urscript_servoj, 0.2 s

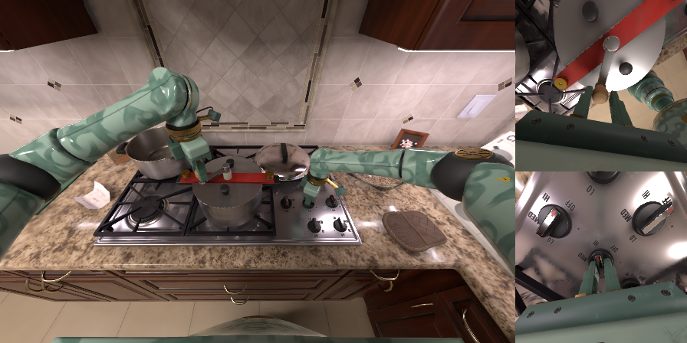R joints 83 28 -113 73 110 -72 7, 513 -201 35, 0 1 -100, -86 51 0, 13. L joints 78 34 -65 104 136 -139 -111, 441 159 262, 0 0 -100, -77 -64 0, 31. Torso joints 466. Base. Head 0 45. Camera 111 1 596, 71 0 -71, 0 -100 0
servoj([1.4538, 0.4964, -1.9723, 1.2779, 1.9229, -1.2595, 0.1234]) # right
rq_move(225) # right
servoj([1.3675, 0.6019, -1.1421, 1.8130, 2.3693, -2.4309, -1.9445]) # left
rq_move(183) # left
set_torso([0.466])
set_base([0.000, 0.000, 0.0000])
set_head([0.0013, 0.7845])

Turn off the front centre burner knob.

servoj([1.4540, 0.4978, -1.9712, 1.2703, 1.9269, -1.2634, 0.1190]) # right
rq_move(255) # right
servoj([1.4129, 0.5981, -1.2098, 1.8510, 2.3530, -2.3512, -1.7278]) # left
set_base([0.000, 0.000, -0.0003])
